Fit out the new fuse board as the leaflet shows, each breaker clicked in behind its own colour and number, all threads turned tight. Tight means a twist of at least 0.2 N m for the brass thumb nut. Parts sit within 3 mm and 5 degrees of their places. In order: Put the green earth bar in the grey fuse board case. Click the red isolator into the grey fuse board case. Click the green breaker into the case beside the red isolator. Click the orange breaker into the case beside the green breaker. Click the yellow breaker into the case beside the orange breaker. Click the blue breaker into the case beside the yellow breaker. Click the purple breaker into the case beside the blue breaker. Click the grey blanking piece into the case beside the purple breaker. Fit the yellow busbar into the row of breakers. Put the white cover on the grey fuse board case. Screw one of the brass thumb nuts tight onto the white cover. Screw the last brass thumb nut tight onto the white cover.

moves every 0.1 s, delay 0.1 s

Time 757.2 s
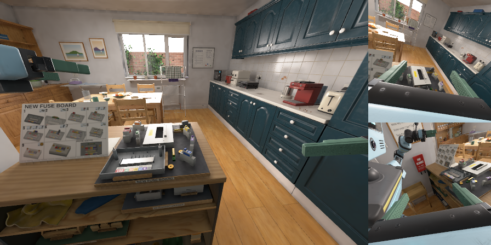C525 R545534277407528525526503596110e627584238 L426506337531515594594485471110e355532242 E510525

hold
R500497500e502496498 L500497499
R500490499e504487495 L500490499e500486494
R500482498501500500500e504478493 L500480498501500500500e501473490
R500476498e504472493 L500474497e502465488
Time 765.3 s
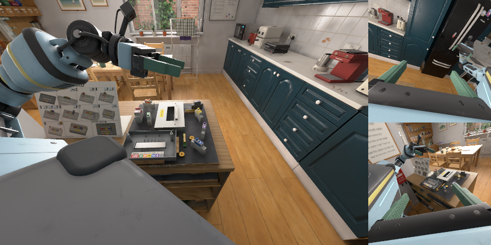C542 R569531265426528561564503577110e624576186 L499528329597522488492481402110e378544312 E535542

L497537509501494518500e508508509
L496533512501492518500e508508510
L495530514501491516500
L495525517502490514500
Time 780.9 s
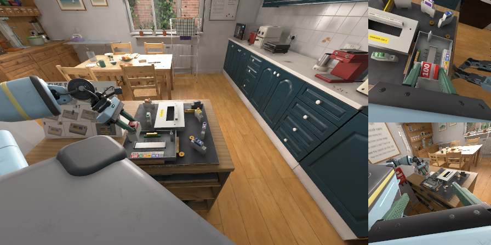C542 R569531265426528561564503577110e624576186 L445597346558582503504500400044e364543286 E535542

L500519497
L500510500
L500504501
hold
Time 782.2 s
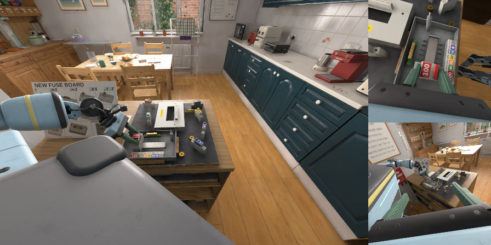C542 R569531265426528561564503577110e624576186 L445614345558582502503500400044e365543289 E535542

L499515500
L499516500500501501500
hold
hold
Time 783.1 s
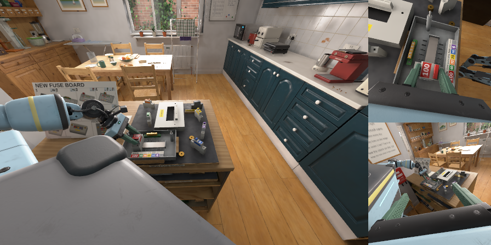C542 R569532266426528561564503577110e624576187 L445615346559581502503500400044e365544290 E535542

L500499500
hold
hold
hold
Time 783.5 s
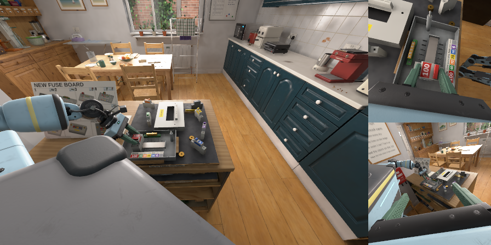C542 R569531265426528561564503577110e624575186 L445614345559581502503500400044e365544289 E535542

hold
L500499500500500500518
hold
hold
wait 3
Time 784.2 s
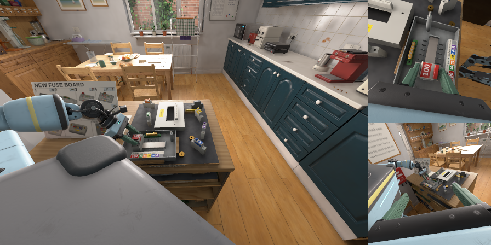C542 R569531265426528561564502577110e624576186 L445614345559581502503501400057e365544289 E535542

hold
hold
L499494500
L499483500
L501474505
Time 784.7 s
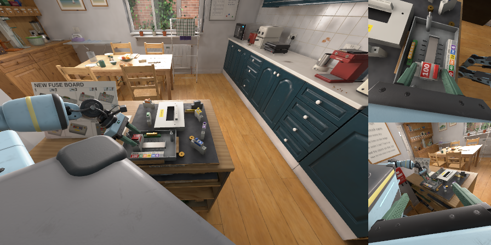C542 R569531265426528561564503577110e624576186 L445613345559581502503500400062e365544289 E535542

L503468514500499501500
L504474530499498503500
L505489546499495506500
L507500557499493508500
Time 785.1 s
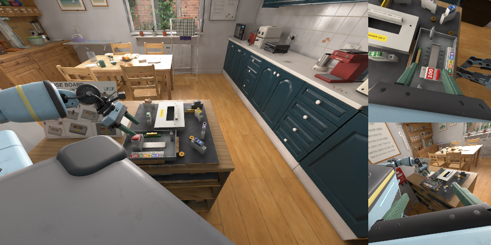C542 R569531265426528561564502577110e624576186 L445601352557582503504500400062e366544292 E535542

L507503560499493508500
L507503557499494507500
L506503553500494506500
L504504542500495505500
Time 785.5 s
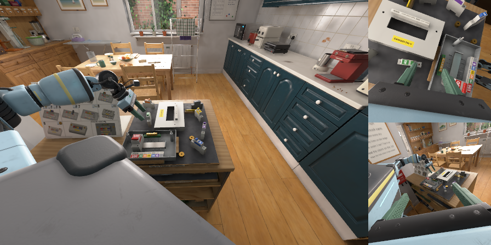C542 R569531265426528561564503577110e624576186 L449601377547588506514499401062e378548311 E535542

L502507527500497504500e518502518
L501508514
L500504506501499501500
L499503502
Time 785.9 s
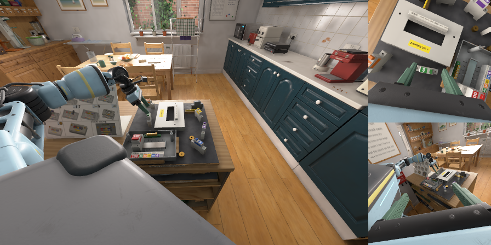C542 R569531265426528561564502577110e624576186 L450603390542590508518500402062e387550320 E535542

hold
hold
hold
L500511500
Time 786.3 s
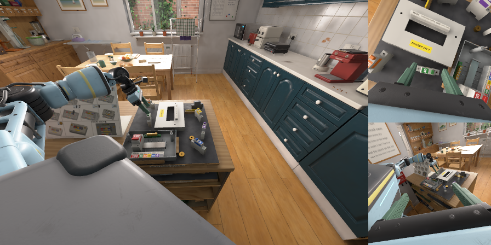C542 R569531265426528561564503577110e624576186 L450604391542590508519500402062e387550321 E535542

L501520500
L501522500
L500519500
L500515500
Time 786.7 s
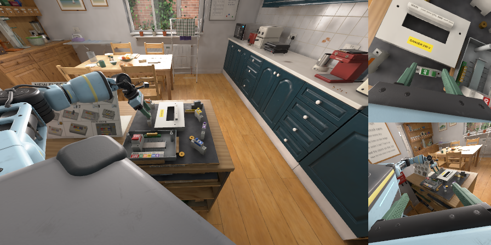C542 R569531265426528561564503577110e624576186 L450612391542590508519500402062e388552321 E535542

L500512500
L500507500500500501500
hold
hold
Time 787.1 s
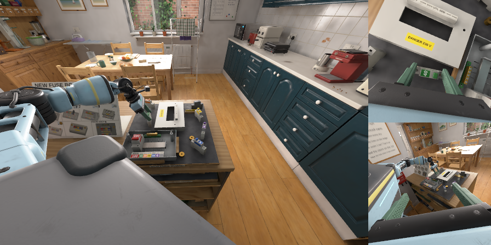C542 R569531265426528561564502577110e624576186 L451616391541591508519500402062e388553322 E535542

hold
L500500500500500500460
L500500500500500500460
L500500500500500500460
hold
L500500500500500500460
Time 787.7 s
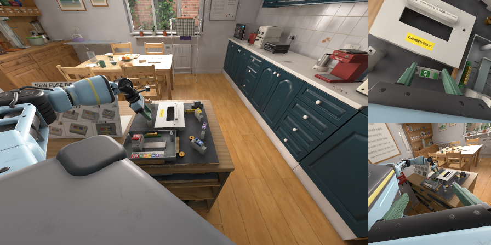C542 R569531265426528561564503577110e624576186 L451616391541591508519500402054e388553322 E535542

L500500500500500500460
L500500500500500500490
L500500500500500500490
L500492500500500500490
L500479500
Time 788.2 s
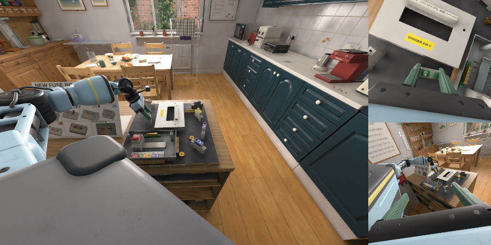C542 R569531265426528561564503577110e624576186 L451616391541591508519500402044e388553322 E535542

L500464500
L500451499
L502452488500501500500
L504464469500503500500
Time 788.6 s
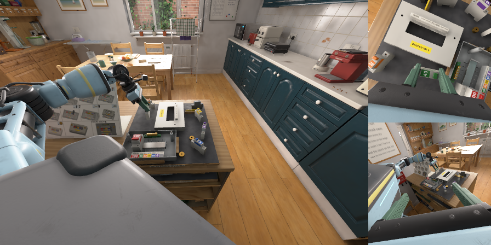C542 R569531265426528561564502577110e624576186 L451599390541591508519500402044e387550321 E535542

L506479451500505499500
L507491439500507499500
L508500433499508500500
L509502432499508500500
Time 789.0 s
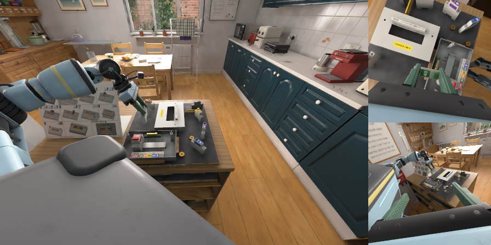C542 R569531265426528561564503577110e624576186 L453591368542591506511501401044e378547311 E535542

L508510443499506499500e482500474
L505524461499504499500e489501482
L503530479e496499492
L501529492e499499498
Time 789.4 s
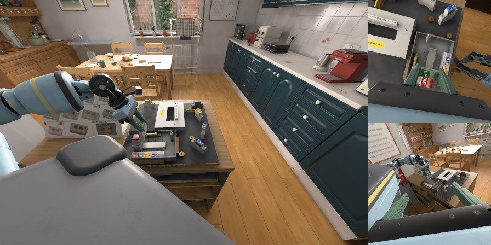C542 R569531266426528561564502577110e624576186 L455596348543590502504501400044e370546301 E535542

L500519499500501500500e500503501
L500509500e501500501
L500502500e501498501
Le500501500
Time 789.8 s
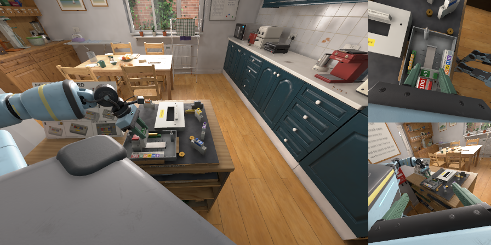C542 R569531266426528561564502577110e624576186 L456605346543590502502501400044e370546300 E535542

hold
hold
L495508500
L491516501
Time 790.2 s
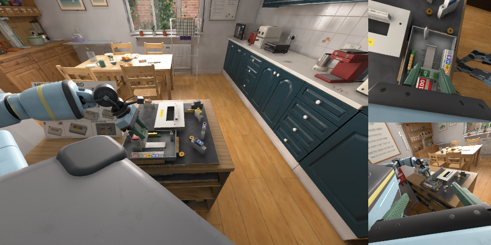C542 R569531265426528561564502577110e624576186 L455605345543591501502500400044e370546300 E535542

L493518500
L497517500
L499516500
L500514500
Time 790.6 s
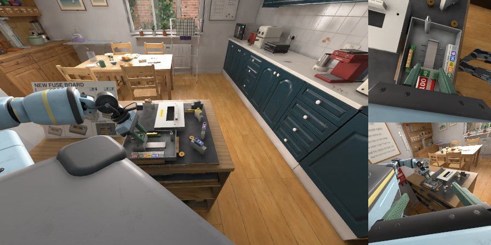C542 R569531265426528561564503577110e624576186 L453613346543591501502500400044e370546299 E535542

L500513500
L500514500
L500514500
hold
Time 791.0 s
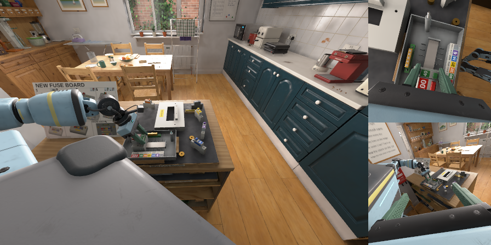C542 R569531266426528561564502577110e624576187 L453615347543590501502500400044e370546301 E535542

hold
hold
L500510500500500500500
L500505500
L500502500
